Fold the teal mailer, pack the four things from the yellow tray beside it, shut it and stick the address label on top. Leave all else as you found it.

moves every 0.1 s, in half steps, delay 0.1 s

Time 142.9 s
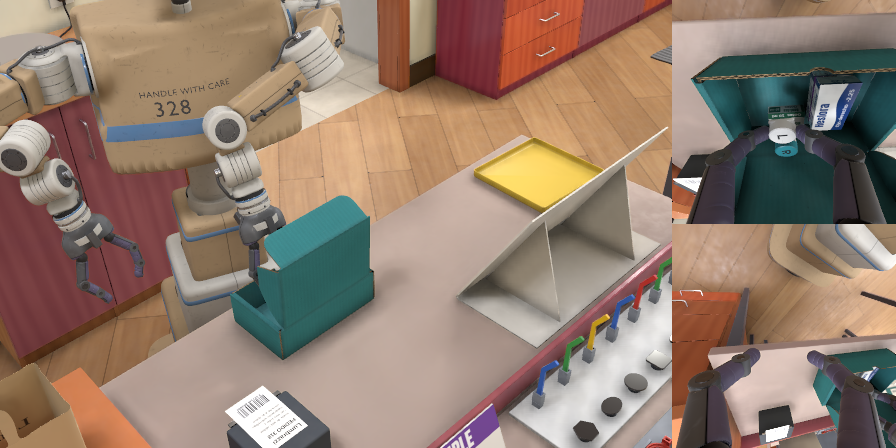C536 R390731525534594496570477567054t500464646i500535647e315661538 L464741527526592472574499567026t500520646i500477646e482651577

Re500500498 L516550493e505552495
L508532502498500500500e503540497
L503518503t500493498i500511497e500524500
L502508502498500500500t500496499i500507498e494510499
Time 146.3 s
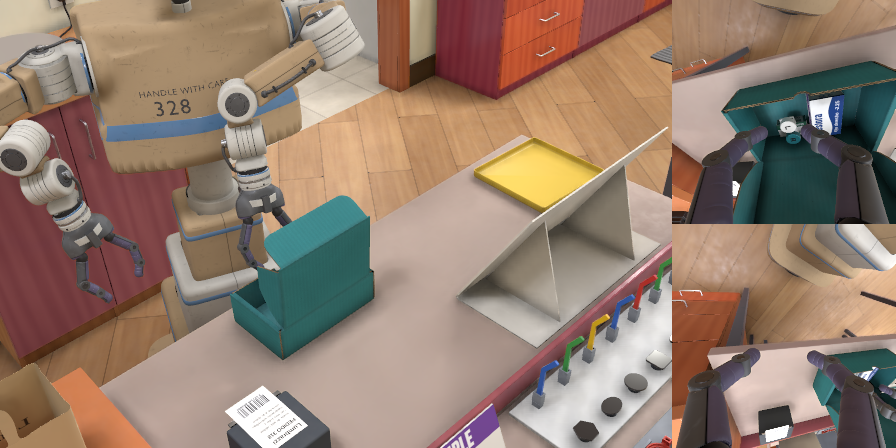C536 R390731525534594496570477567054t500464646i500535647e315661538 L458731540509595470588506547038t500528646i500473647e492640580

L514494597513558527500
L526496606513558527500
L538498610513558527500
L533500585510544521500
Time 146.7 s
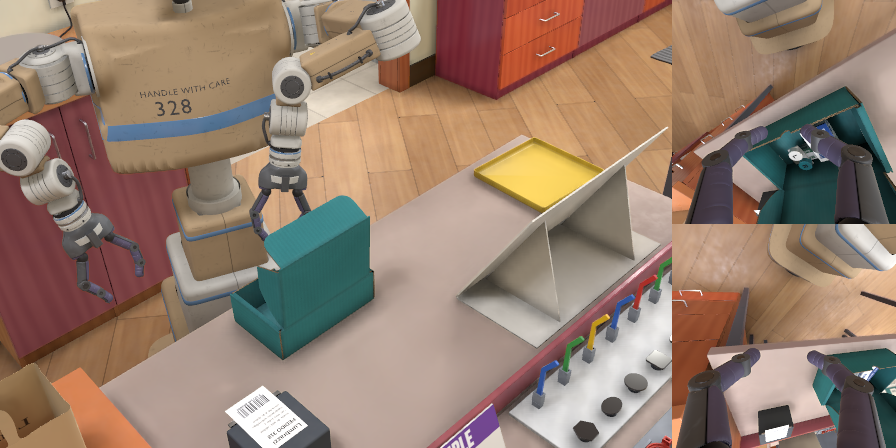C536 R390731525534594496570477568054t500464646i500535647e315661538 L462731562478596481597523506038t500528646i500473647e524642592

L517500547506524511500
hold
hold
hold
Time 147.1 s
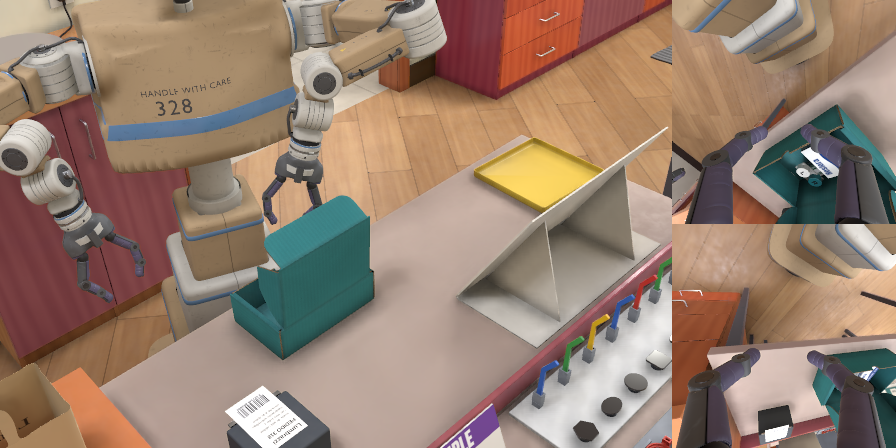C536 R390731525534594496570477567054t500464646i500535647e315661538 L464731568472595486596528497038t500528646i500473647e530644596

L501498504
B500500501
B501501511
B503502527
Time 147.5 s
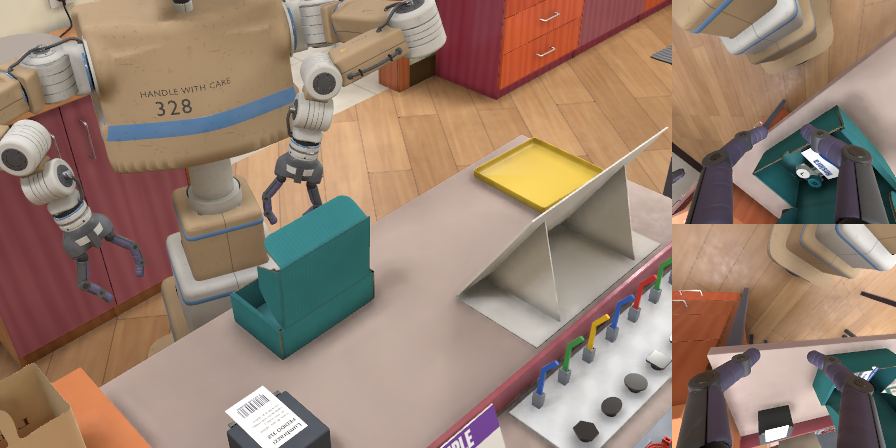C536 R391731524534594497569477568054t500464646i500535647e316661537 L465731568472595486596528498038t500528646i500473647e531644597

B505504544
B506505558
B506506566
B506506567
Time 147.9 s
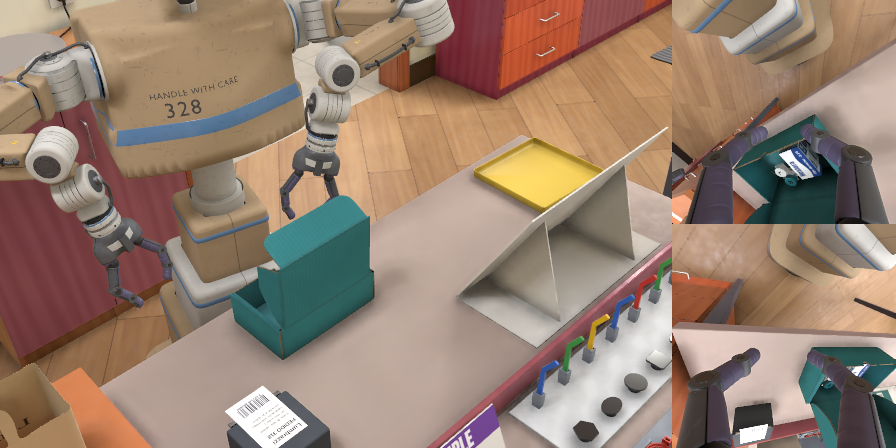C536 R407731521534594501560477576054t500464646i500535647e328661526 L475731574474595483596528510038t500528646i500473647e535644608

B506506562
B505505552
B503503535
B502501518
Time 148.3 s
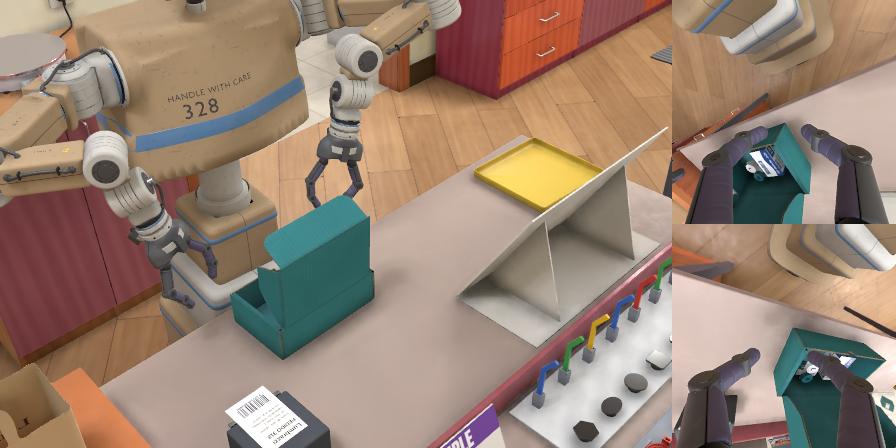C536 R428731520533594507547477585054t500464646i500535647e351661512 L486731583477595479593528525038t500528646i500473647e541644628

hold
hold
hold
hold
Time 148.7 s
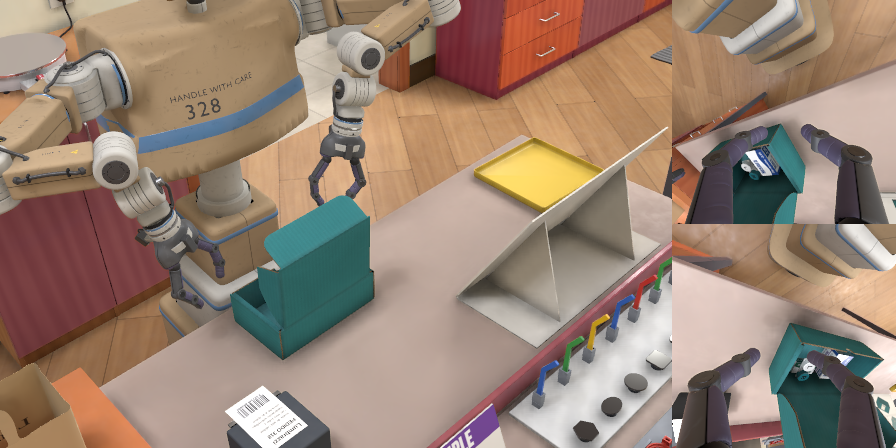C536 R430731520533594507545477586054t500464646i500535647e355661509 L487731584478595478592528527038t500528646i500473647e541644631

hold
R504496499497484497500t500511500i500489500 L510472492509476514500t500497499i500503499
R509496496495470495500t500512500i500488500 L521448480518454528500t500494498i500508498
R511496494493462492500t500504499i500494499 L527438471521442535500t500498500i500503500
R511496494493462492500t500514496i500479494 L527442469521440537500t500501501i500498501
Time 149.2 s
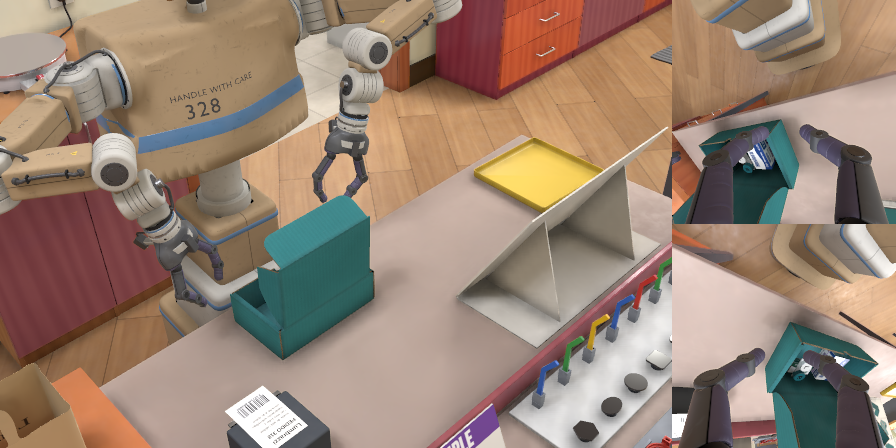C536 R431731519534593510533478592036t500474646i500526647e355661509 L490725581470594481581535547029t500524645i500478645e543643636

R511496494491462492500t500507499i500491498 L528442465523440538500
R511498494491462492500t500517495i500478492 L528444463523442538500
R510498492493462492500t500495502i500508503 L529448459523440538500i500499500
R510496492493462492500 L530452457523440536500
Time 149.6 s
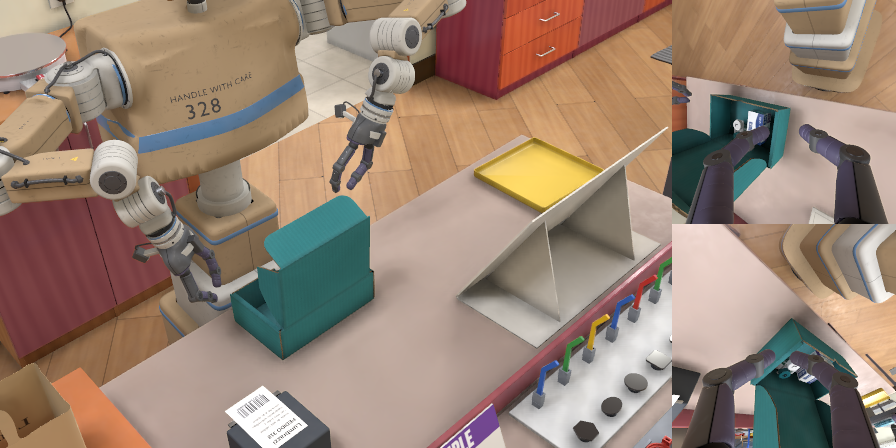C536 R434731517536592514509482598012t500484644i500512643e355662509 L494714574456588480548541577034t500526646i500475647e545643639

R511496494493462492500 L530454455521442535500e502506500
R511496494493462492500 L528456455521442535500
R509496494493462492500 L530460453521440535500
R509496494491462492500 L531462449521440535500
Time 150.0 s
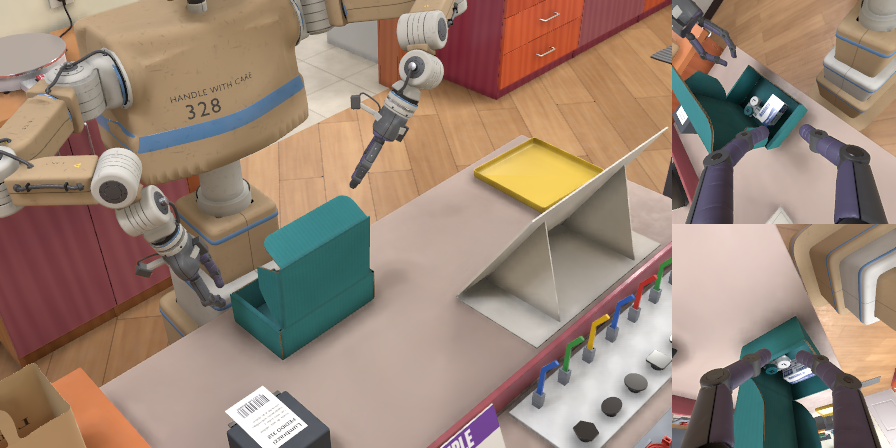C536 R436731516536591520481486597029t500477646i500522646e358662509 L500705564445579473501533594035t500526646i500474647e546645640

R511496494491462492500 L536464438521442535500
R511496494493462492500 L535464430521442535500
R512496492493462492500 L528470426521440537500
R511496494493462492500 L512476433520444533500
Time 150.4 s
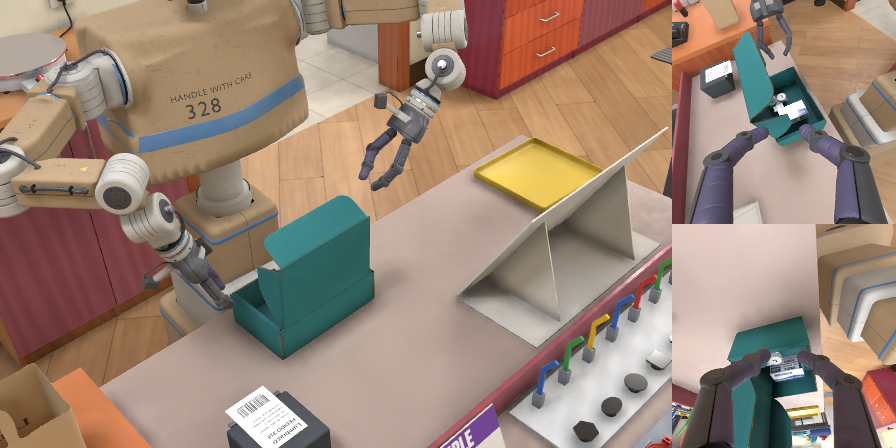C536 R438730514535590525455493589030t500476646i500523646e361661508 L507697551440569460455512589035t500526646i500474647e545649636

R511496494491462492500 L487486446514464521500
R509496494491462492500 L461492455506486509500
R509498494493462492500e535484497 L439498450503496505500
R509496494493462492500 L425498439
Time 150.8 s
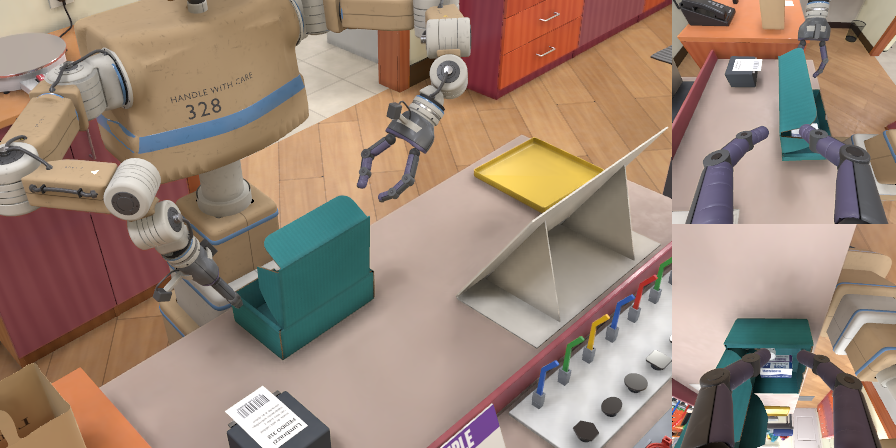C536 R441730512532590531430501571030t500476646i500523646e368659507 L504694537440564452433493574035t500526646i500474647e539652626

R512496492493462492500 L415500431502500502500
R513496497493464492500 L411504430502500502500
R519496508495476495500 L422532444505500505500
R522496521 L445558470505500505500
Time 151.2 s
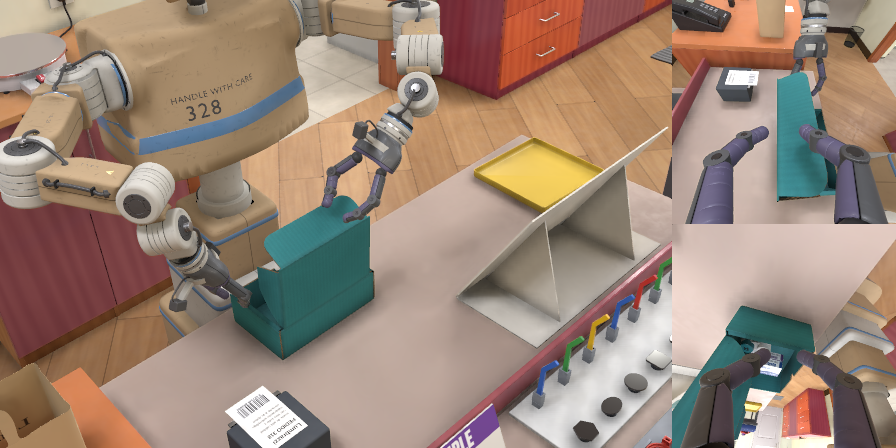C536 R443730510528589534415507553030t500476646i500523646e374657508 L489695524439564453433490574035t500526646i500474647e529652614

R525496528 L466564495500500502500
R520498523 L478554518493498494500e516558510
R511498515 L469542538479498481500e545572536
L456532552467500471500e551582550
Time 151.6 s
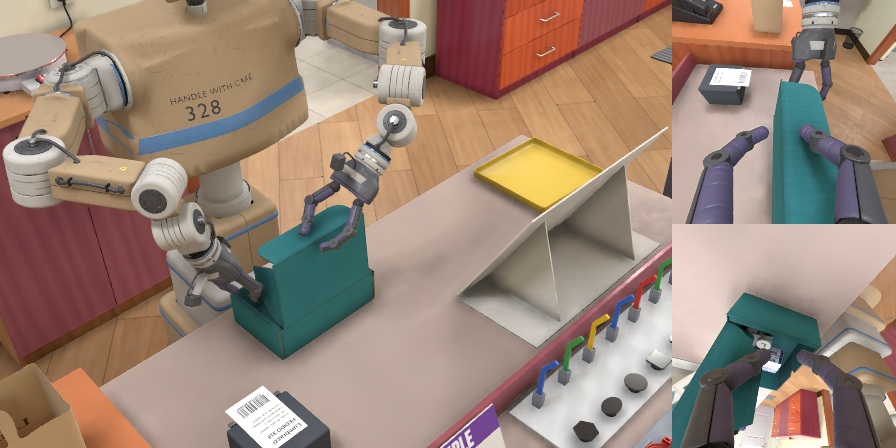C536 R448730514528590535413508549030t500477646i500523646e378657508 L480707521439564453433491574035t500526646i500474647e528664612

L453528559460500467500e544582554
L453532559456500466500e531582554
R497498493498496498500 L453542557456502468500
R485504456491478486500 L460548551461504473500i500502500
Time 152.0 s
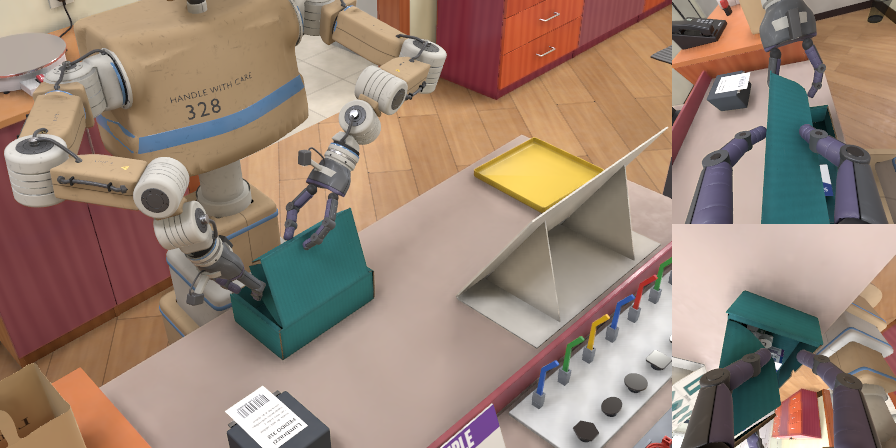C536 R448730515528590535413508550030t500477646i500523646e377657508 L472713530452561437434522572036t500526646i500473647e534676621

R475508417483456474500 L469548540468504479500i500503500
R486514413478444469500 L483532523480502488500
R506518432477440466500 L496514511i500504499
R525522450477440466500
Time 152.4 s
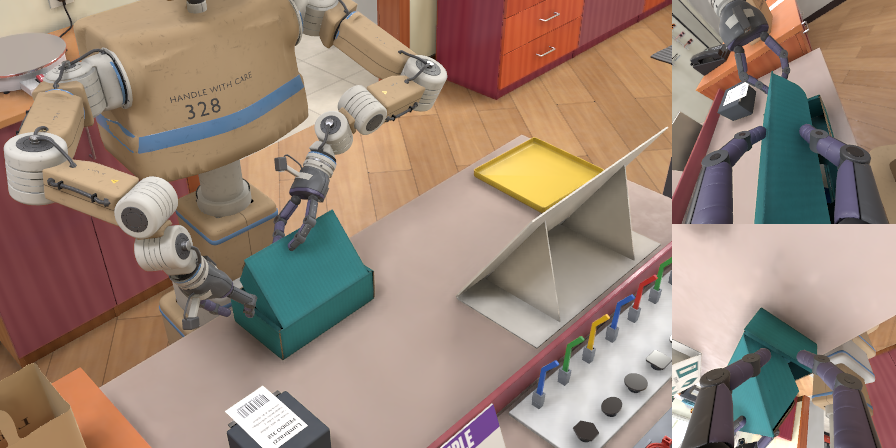C536 R445733500533588534406528519030t500476646i500523646e380656508 L465721537459552425440547565038t500527646i500472647e535690629

R531524460477440466500 Lt500499499i500505499
R532528464477442466500
R532532464477442466500 Lt500498499i500505499
R532534466477442466500 Lt500496499i500507498
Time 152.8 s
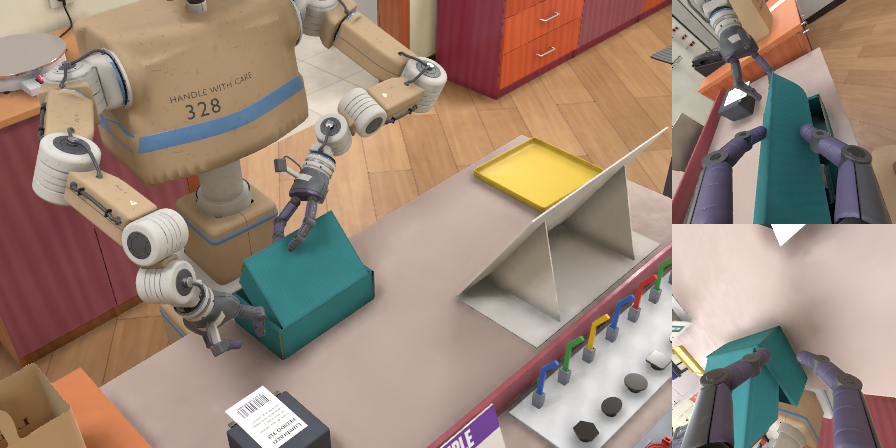C536 R451738491538585536414547480030t500476646i500523646e389658510 L465722538459552425440547565037t500527646i500473647e535690629

R534538475477444466500 Lt500490498i500514496
R546536514484462478500 Lt500485496i500521493
R557532557 Lt500485495i500523492
R567524580 Lt500490497i500516495
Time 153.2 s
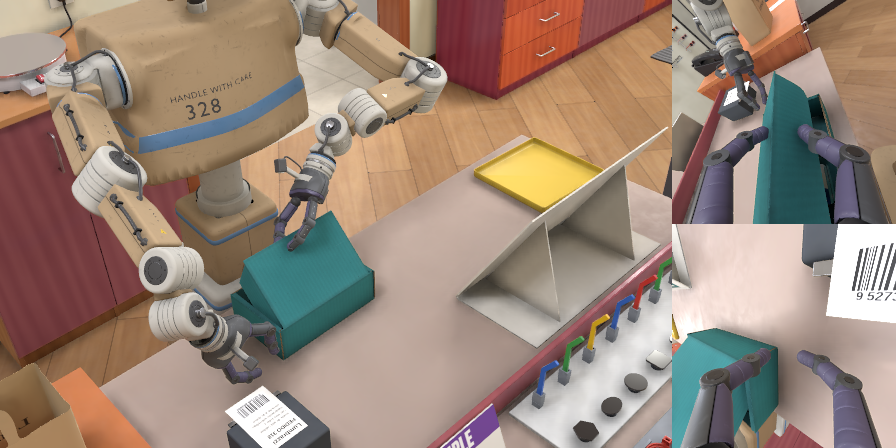C536 R460746489542582540439557445030t500476646i500523646e402668515 L466722537459552425440547565025t500521645i500479645e535690629

R562514583498502498500 Lt500496500i500509498
R557504578 Lt500498500i500505499
R551498568 Lt500500501i500503500
R534498544 Lt500501500i500501500
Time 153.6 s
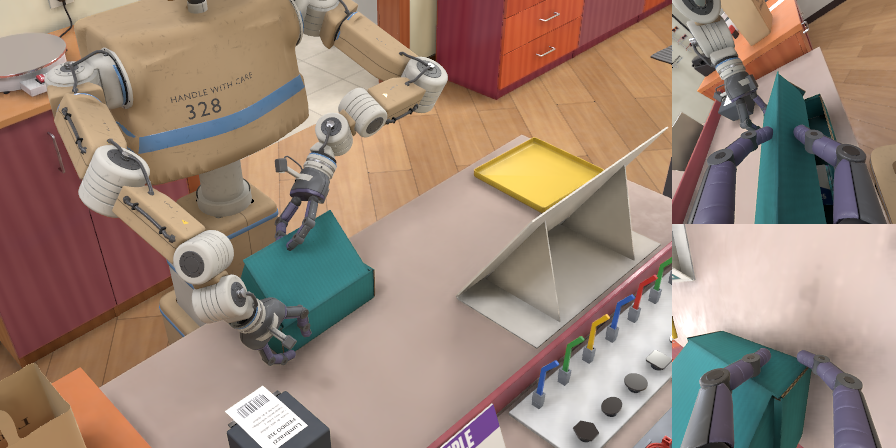C536 R473749504542582539440557445030t500476646i500523646e403668515 L466722538459552425440547565022t500520645i500480645e535690629

Lt500501500i500501500
Lt500501500i500499500
R498496502 Lt500501501
Lt500501501
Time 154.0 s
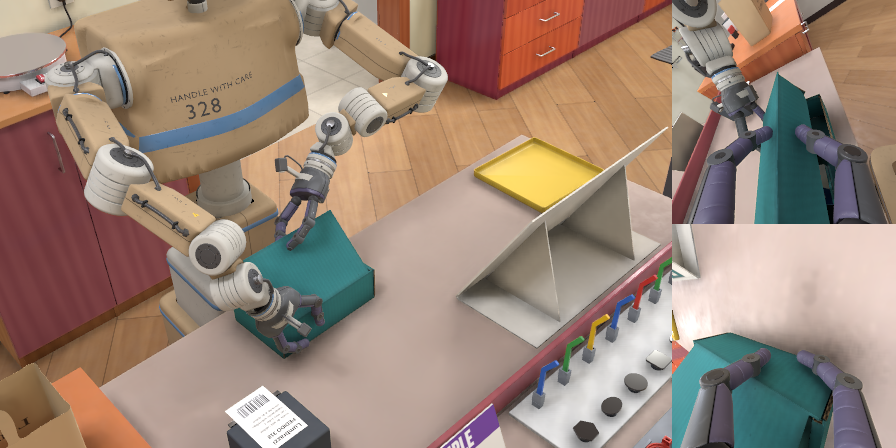C536 R476750507543582539440557445030t500476646i500523646e404668516 L466722538459552425440547565025t500521645i500479646e535690629

hold
Lt500501500
R497496505 Li500500501
hold
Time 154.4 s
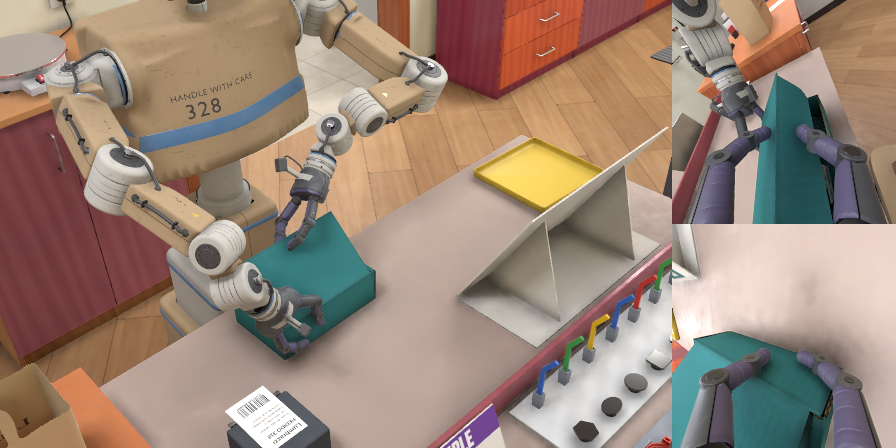C536 R476750507543582539440558445030t500476646i500523646e404668516 L466722538459552425440547565028t500522646i500478646e535690629

hold
R499496504 Li500500499
hold
R504496509 L497508503493500496500
R514496519 L490526510482502490500
